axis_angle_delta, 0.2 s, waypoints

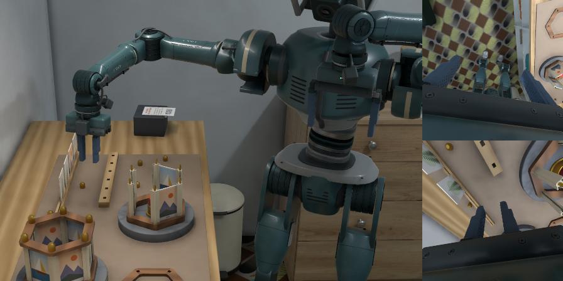R 373 -566 175, 9 2 -100, -13 99 0, 28. L 486 113 439, 0 0 -100, 0 -100 0, 110. Base. Camera 1663 298 934, -84 -33 -42, -38 93 2

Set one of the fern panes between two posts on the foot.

right position: -0.3 -4.3 -1.4; rotation: -0.07 0.27 0.96 8.1
base: 0.0 0.0 0.0
